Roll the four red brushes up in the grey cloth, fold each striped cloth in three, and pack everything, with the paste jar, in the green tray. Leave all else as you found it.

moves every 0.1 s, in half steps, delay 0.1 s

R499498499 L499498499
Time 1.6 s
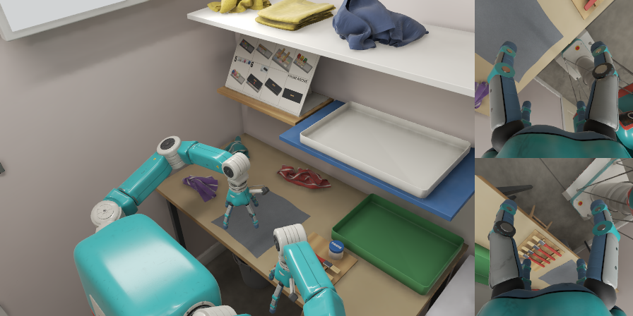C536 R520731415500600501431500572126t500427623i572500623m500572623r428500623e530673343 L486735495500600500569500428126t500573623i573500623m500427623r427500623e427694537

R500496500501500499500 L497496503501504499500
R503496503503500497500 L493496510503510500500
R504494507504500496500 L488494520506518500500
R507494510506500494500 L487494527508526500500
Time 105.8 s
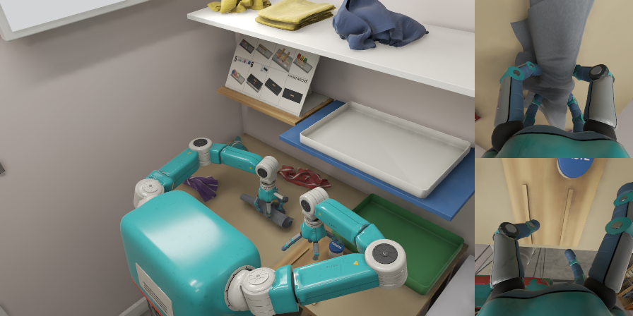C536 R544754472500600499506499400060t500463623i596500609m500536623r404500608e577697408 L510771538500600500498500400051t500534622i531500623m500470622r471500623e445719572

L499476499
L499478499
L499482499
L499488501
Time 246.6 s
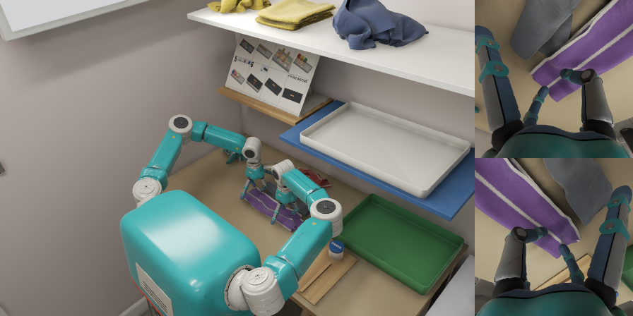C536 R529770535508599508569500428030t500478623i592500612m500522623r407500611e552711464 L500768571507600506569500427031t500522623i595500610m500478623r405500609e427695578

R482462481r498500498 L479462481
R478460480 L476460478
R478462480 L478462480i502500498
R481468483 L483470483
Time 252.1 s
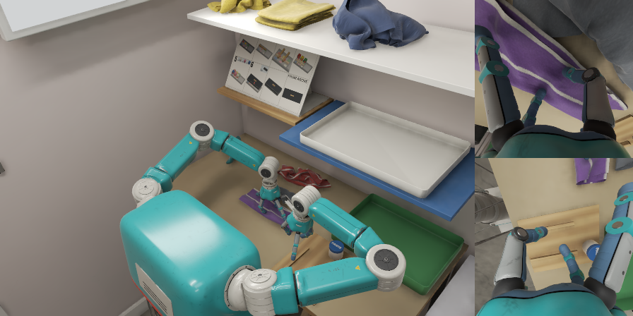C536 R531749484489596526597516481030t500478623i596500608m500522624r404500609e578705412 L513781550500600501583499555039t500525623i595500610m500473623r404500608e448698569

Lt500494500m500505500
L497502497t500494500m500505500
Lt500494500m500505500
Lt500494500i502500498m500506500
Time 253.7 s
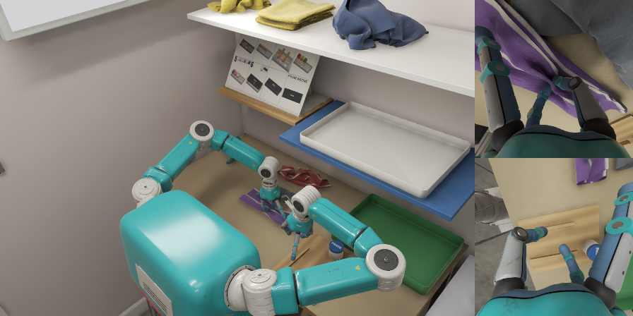C536 R531749484489596526597516481030t500478623i596500608m500522624r404500609e578705412 L513781549500600500583499555002t500505623i594500611m500490623r404500609e448698569

Lt500482489i496500503m500526483r505500504
Li495500504r505500504
Li496500503m500525483r505500504
Lr505500504
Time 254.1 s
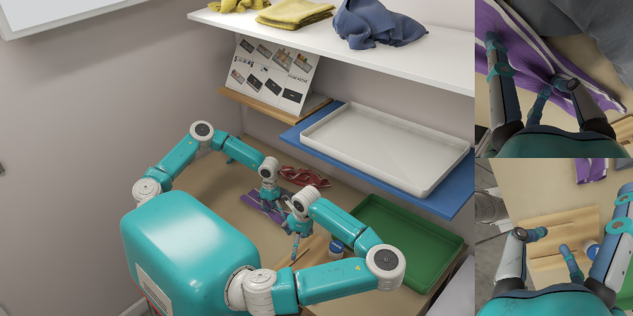C536 R531749484489596526597516481030t500478623i596500608m500522624r404500609e578705412 L513781549501600500583499555000t500503623i587500616m500490623r410500613e448698569

Li498500501r506500504
Lr506500504
Li498500501r506500504
Li497500502r506500503
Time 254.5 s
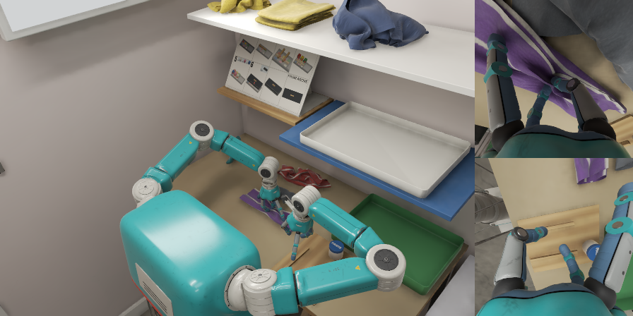C536 R531749484489596526597516481030t500478623i596500608m500522624r404500609e578705412 L513781549501600500583499555000t500503623i584500618m500490623r416500618e448698569

Li496500502
Lr503500502
Lr504500502
Li497500501
Li496500502r502500501
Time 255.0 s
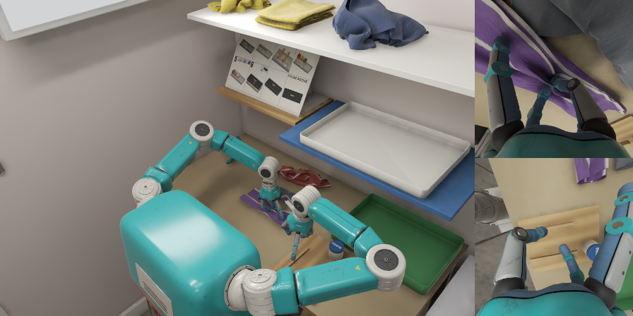C536 R531749484489596526597516481030t500478623i596500608m500522624r404500609e578705412 L513781549501600500583499555000t500503623i580500620m500490623r422500621e448698569

Li496500502r502500500
hold
Li498500501
hold
L497496500
L494488503
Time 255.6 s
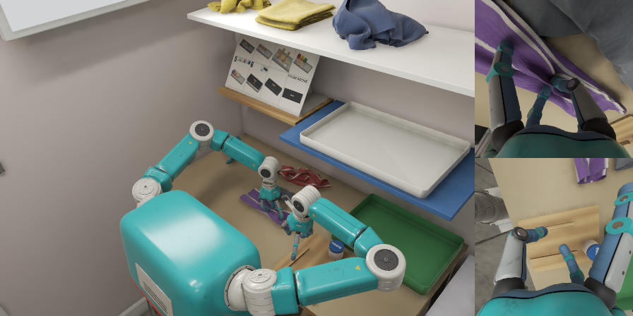C536 R531749484489596526597516481030t500478623i596500608m500522624r404500609e578705412 L513781550501600500583499555000t500503623i576500622m500490623r425500621e448698569

L489484508r500500501
R499496499 L480484517
L473490524
L470494526
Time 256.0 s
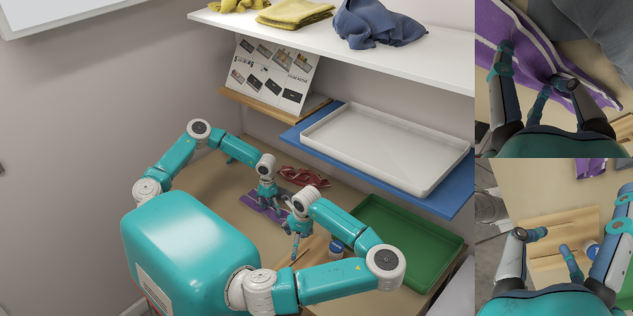C536 R531749484489596526597516481030t500478623i596500608m500522624r404500609e578705412 L509778553501600501583499555000t500503623i576500622m500490623r424500622e443696571

L471496522
L474496519
L480496517
L486496511
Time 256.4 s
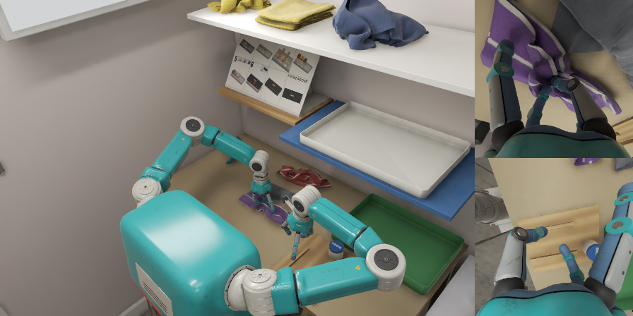C536 R531749484489596526597516481030t500478623i596500608m500522624r404500609e578705412 L503778558501600500583499555000t500503623i576500622m500490623r425500622e438696574

L491496505
hold
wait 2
L500496500t500488491i502500499m500521486r497500498
L500494500t500503497i511500494m500506494r490500494
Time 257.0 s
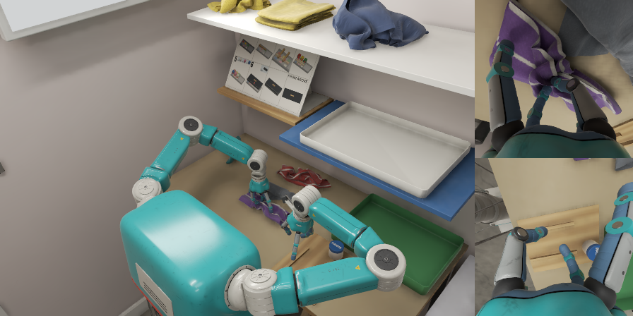C536 R532749484489596526597516481030t500478623i596500608m500522624r404500609e578705412 L503778559500600501583499555000t500503623i576500622m500490623r424500622e437696574

L499494499t500516500i514500492m500489499r482500488
L499494499t500519501i517500488m500483501
L499494499t500521502i511500492m500481503r488500491
L499492499t500512501i508500494m500489502
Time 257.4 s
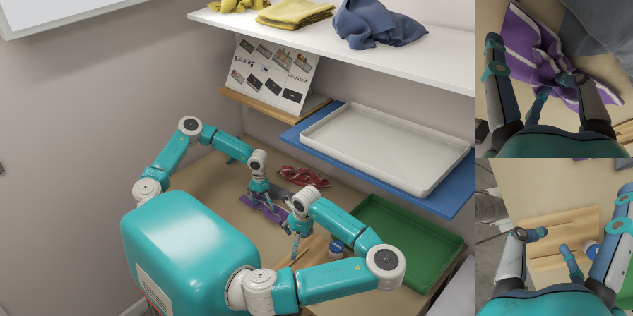C536 R531749484489596525597516481030t500478623i596500608m500522624r404500609e578705412 L503777559500600501583499555026t500519623i591500613m500480622r409500612e437695574

Lt500505500
L499492499m500499500
L497484500500502500500
L494472503500506500500
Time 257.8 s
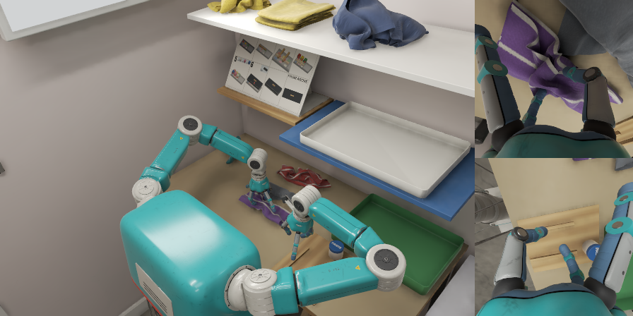C536 R531749484489596525597516481030t500478623i596500608m500522624r404500609e578705412 L502776559500600501583499555040t500527623i596500609m500474624r404500609e436694574

L493464507500512500500
L490460510500518500500
L488472514500524500500
L484488518500528500500
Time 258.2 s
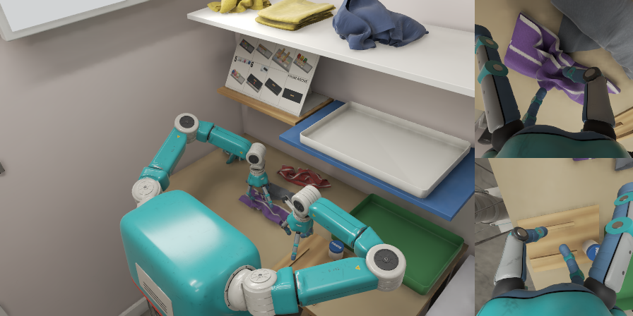C536 R531749484489596526597516481030t500478623i596500608m500522624r404500609e578705412 L501769560501600501589499546040t500527623i595500609m500474623r404500609e432691575

L483496522500528500500
L483496522500528500500
L481498521500528500500e480496505
L481498521500530500500e480498505
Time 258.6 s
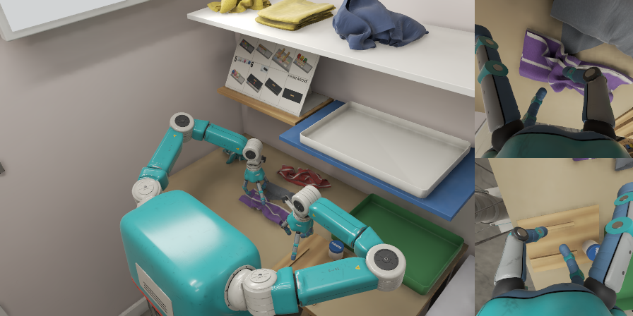C536 R531749484489596525597516481030t500478623i596500608m500522624r404500609e578705412 L497768565500600500597500526040t500527623i595500609m500474623r404500608e428692576

L483496522500530500500
L484500521500528500500
L487512515500522500500
L491522508500516500500
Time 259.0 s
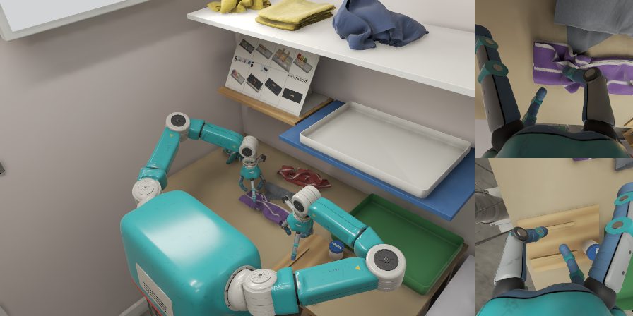C536 R531749484489596525597516481030t500478623i596500608m500522624r404500609e578705412 L494769570500600500600500504040t500527623i595500609m500474623r404500608e424693578

L496522504501510499500
L500518500
L499508499500502500500
L499500499
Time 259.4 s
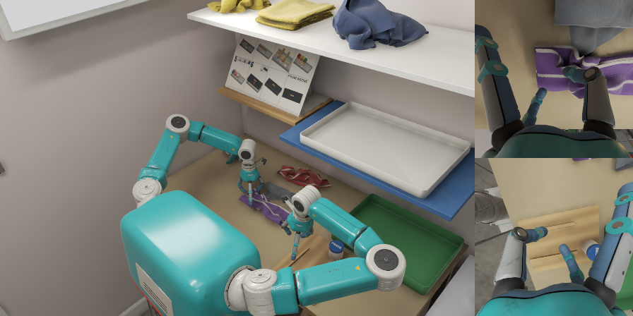C536 R531749484489596526597516481030t500478623i596500608m500522624r404500609e578705412 L493774571501600501600499498040t500527623i595500609m500474623r404500608e424695578

hold
hold
L499500501500494500500
L497502503500486500500
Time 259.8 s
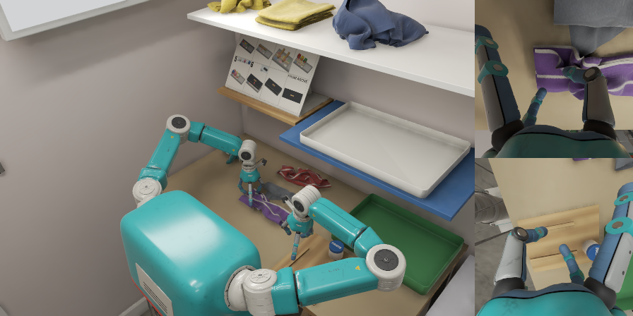C536 R531749484489596526597516481030t500478623i596500608m500522624r404500609e578705412 L493774571500600500600500499040t500527623i595500609m500474623r404500608e424696578

L494506506500480500500
L493508507500478500500
L494514506500482500500
L496518501500486500500
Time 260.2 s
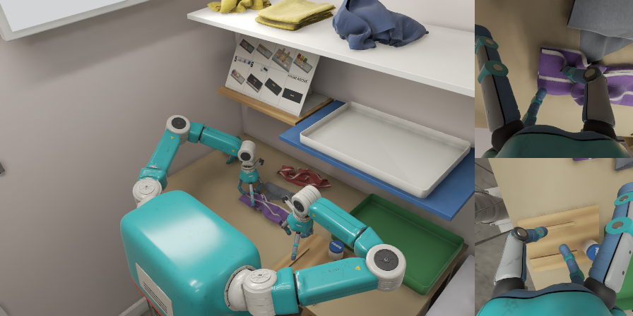C536 R531749484489596526597516481030t500478623i596500608m500522624r404500609e578705412 L492777572500600500599500514040t500527623i595500609m500474623r404500608e424697579

L499518499
L499516499
L499512499
L499508499
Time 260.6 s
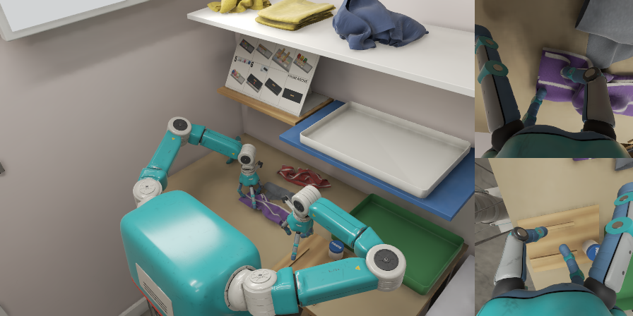C536 R531749484489596526597516481030t500478623i596500608m500522624r404500609e578705412 L492781572500600500599500517040t500527623i595500609m500474623r404500608e425699579

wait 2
L497504500t500497500m500504500
Lt500496500m500505500
hold
L497504500t500496500m500505500
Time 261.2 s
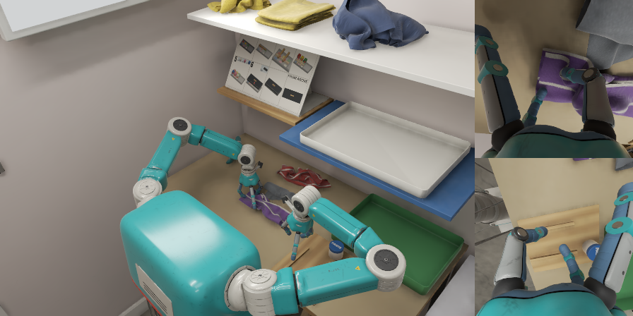C536 R531749484489596526597516481030t500478623i596500608m500522624r404500609e578705412 L492781573500600500599500517035t500524623i595500609m500476623r404500608e425699579

Lt500496500m500505500
Lt500496500m500505500
Lt500495500m500505500
Lt500495500m500505500
Lt500495500m500505500
